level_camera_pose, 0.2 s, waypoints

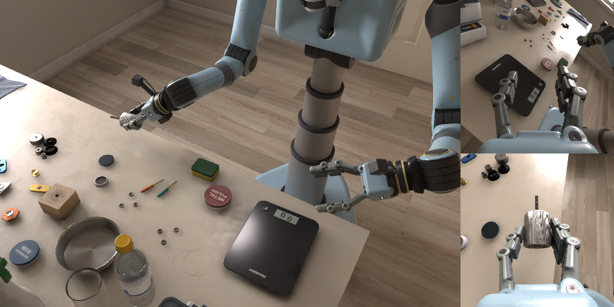R -299 767 911, -73 63 25, 33 2 94, 44. L 181 630 526, -90 42 15, -2 -38 93, 64. Camera 835, 0 70 71, 100 0 0
R425692478427563525533502594044 L545658381410542515498462593064

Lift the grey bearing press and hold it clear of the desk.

R429679471426567506516509598031 L536650382411541518492446584064
